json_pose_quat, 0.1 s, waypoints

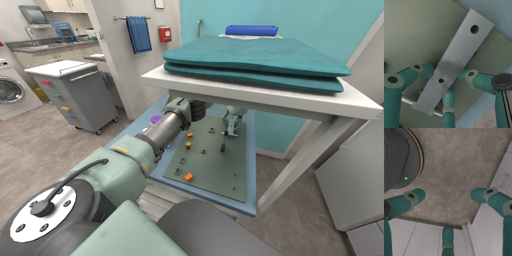R 234 -441 56, 0 0 -100, -3 -100 0, 70, tips 0 -43 147, 38 22 147, -37 21 147. L 673 172 32, 0 0 -100, 97 -24 0, 34, tips 0 23 145, 26 -14 147, -20 -10 145. Base. Head 34 40. Camera 96 46 481, 63 43 -65, 56 -83 0
{"right": {"position": [0.234, -0.441, 0.056], "rotation": [0.001, 1.000, -0.017, -0.001], "gripper": 0.070, "thumb": [0.000, -0.043, 0.147], "index": [0.038, 0.022, 0.147], "middle": [-0.037, 0.021, 0.147]}, "left": {"position": [0.673, 0.172, 0.032], "rotation": [0.001, 0.787, 0.617, 0.001], "gripper": 0.034, "thumb": [0.000, 0.023, 0.145], "index": [0.026, -0.014, 0.147], "middle": [-0.020, -0.010, 0.145]}, "base": [0.000, 0.000, 0.000], "head": [0.599, 0.699]}

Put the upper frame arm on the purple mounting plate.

{"right": {"position": [0.233, -0.441, 0.056], "rotation": [0.003, 1.000, -0.018, -0.001], "index": [0.037, 0.022, 0.146]}, "left": {"position": [0.673, 0.189, 0.041], "rotation": [0.029, 0.765, 0.643, -0.014], "gripper": 0.019, "thumb": [0.000, 0.017, 0.143], "index": [0.011, -0.003, 0.140], "middle": [-0.011, -0.013, 0.142]}, "head": [0.588, 0.701]}
